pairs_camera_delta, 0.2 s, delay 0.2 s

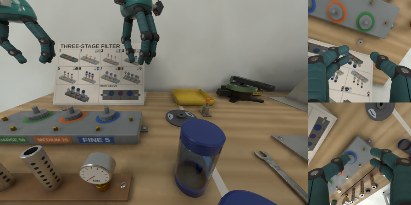R -44 -122 277, -1 90 43, 69 32 -65, 39, tips 0 -29 145, 12 28 147, -12 28 147. L -363 -135 308, 1 91 42, -97 11 -22, 40, tips 0 29 146, 12 -28 147, -12 -28 147. Base. Head 0 25. Camera 215, 0 -91 -42

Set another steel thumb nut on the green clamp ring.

R: position x=+0 y=+0 z=+0 grip=+1 thumb thumb_x=+0 thumb_y=+0 thumb_z=+0 index index_x=+0 index_y=+0 index_z=+0 middle middle_x=+0 middle_y=+0 middle_z=+0 | L: position x=-14 y=+62 z=+58 rotation rx=+0.1 ry=-0.5 rz=-0.2 grip=-1 thumb thumb_x=+0 thumb_y=+0 thumb_z=+0 index index_x=+0 index_y=-1 index_z=+0 middle middle_x=+0 middle_y=-1 middle_z=+0 | base forward=+0 left=+0 turn_left=+0.0 | head pan=+0.1 tilt=+0.0
